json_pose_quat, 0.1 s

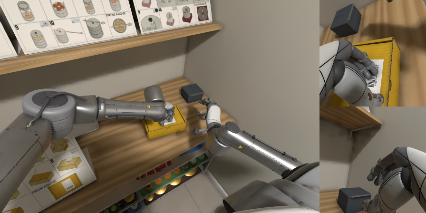R 525 -434 169, 81 -11 -58, 41 -60 69, 39, tips 14 23 135, 25 79 136, 7 79 135, -11 79 131. L 570 -259 93, -8 14 -99, -49 86 16, 39, tips 14 -23 134, 25 -78 136, 7 -79 135, -11 -79 132. Base. Head -23 45. Camera 128 -35 699, 65 -28 -71, -39 -92 0
{"right": {"position": [0.525, -0.434, 0.169], "rotation": [0.247, 0.806, 0.371, 0.389], "gripper": 0.039, "thumb": [0.014, 0.023, 0.135], "index": [0.025, 0.079, 0.136], "middle": [0.007, 0.079, 0.135], "ring": [-0.011, 0.079, 0.131]}, "left": {"position": [0.570, -0.259, 0.093], "rotation": [0.022, 0.256, -0.963, -0.079], "gripper": 0.039, "thumb": [0.014, -0.023, 0.134], "index": [0.025, -0.078, 0.136], "middle": [0.007, -0.079, 0.135], "ring": [-0.011, -0.079, 0.132]}, "base": [0.000, 0.000, 0.000], "head": [-0.402, 0.780]}

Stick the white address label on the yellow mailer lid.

{"right": {"position": [0.526, -0.434, 0.169], "gripper": 0.045, "thumb": [0.014, 0.019, 0.135], "index": [0.025, 0.083, 0.136], "middle": [0.007, 0.083, 0.135], "ring": [-0.011, 0.083, 0.131]}, "left": {"position": [0.571, -0.248, 0.116], "rotation": [0.023, 0.257, -0.963, -0.084], "gripper": 0.044, "thumb": [0.014, -0.022, 0.134], "index": [0.024, -0.081, 0.136], "middle": [0.007, -0.082, 0.136], "ring": [-0.011, -0.081, 0.132]}}
